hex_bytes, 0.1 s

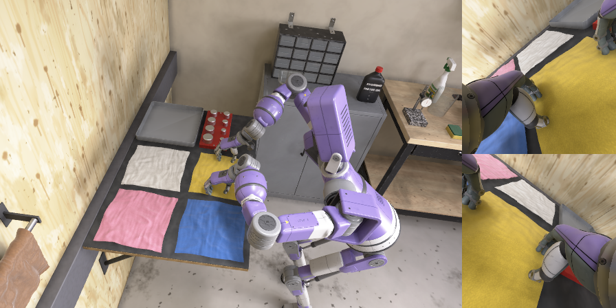R 72 1064 1085, -2 100 0, -99 -2 16, 45, tips 15 17 125, 21 77 126, 4 77 125, -12 78 122. L 42 1064 895, -2 100 0, 99 2 -16, 45, tips 15 -17 124, 21 -77 126, 4 -77 125, -12 -78 122. Base. Camera 1980, 6 69 72, 100 -9 0

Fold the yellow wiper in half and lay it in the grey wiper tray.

80080080C800800800871800800800800800800800800800800800800800801813800800800868800800800800800800800800800800800800800800800
